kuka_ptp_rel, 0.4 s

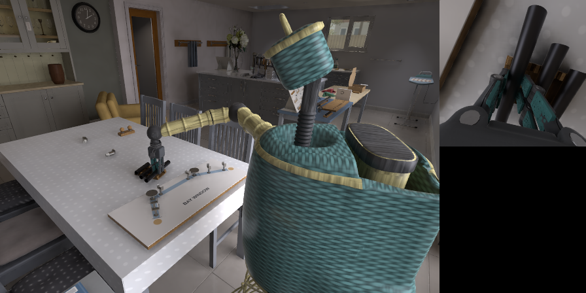R joints 98 61 70 92 94 77 -56, 777 -462 778, 1 0 -100, 100 -8 0, 27. Torso joints 536. Base. Camera 126 649 1483, 22 -89 -40, -97 -25 2

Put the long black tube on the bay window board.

PTP_REL {A1 5.70, A2 1.92, A3 0.78, A4 4.77, A5 1.92, A6 5.36, A7 5.06}
GRIP(0.2)
